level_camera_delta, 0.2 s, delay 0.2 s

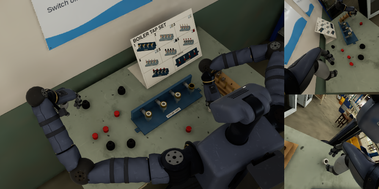R 365 1280 860, 0 100 0, 38 0 -92, 34, tips 15 22 124, 24 71 125, 6 72 125, -10 40 66, -21 39 59. L -287 1045 675, 0 100 0, -62 0 -78, 35, tips 15 -22 124, 24 -72 125, 6 -72 126, -10 -40 66, -21 -39 59. Base. Camera 2139, 0 81 58, 100 0 0

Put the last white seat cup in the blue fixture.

R499533501500500500501t500500500i500500500m500500500r500500501l500500500 L500500500500500500499t500500500i500500500r500500499l500500500 B500500500
